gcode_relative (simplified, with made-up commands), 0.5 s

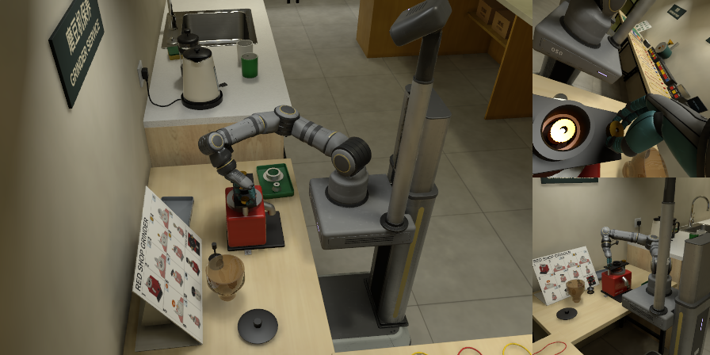R 414 73 216, 0 1 -100, -81 59 0, 20, tips 13 22 104, 20 55 105, 5 54 104. Base. Camera 433 1270 1252, -6 -78 -62, -100 8 -1

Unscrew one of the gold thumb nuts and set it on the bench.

G91 G1 X-0.5 Y0.2 Z1.1 A-0.3 B0.0 C46.2 S5.4
M100 (thumb) -1.1 -0.6 0.1
M100 (index) 0.5 -1.2 0.3
